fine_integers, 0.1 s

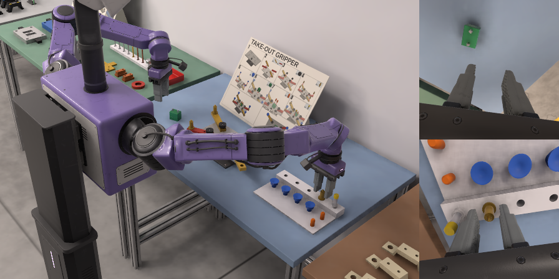R 533 -465 907, 0 0 -100, 0 100 0, 31. L 444 242 971, 1 0 -100, -91 -42 0, 40. Base. Camera -562 -1171 1938, 55 62 -56, 75 -66 1
53349,-46475,90660,-26,-31388,-9,3147,44410,24222,97060,-26417,16966,-84,4028,0,0,0

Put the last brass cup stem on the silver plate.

53344,-46482,89595,-28,-31416,-7,3147,44415,24220,97083,-26419,16965,-79,4028,18,6,-1
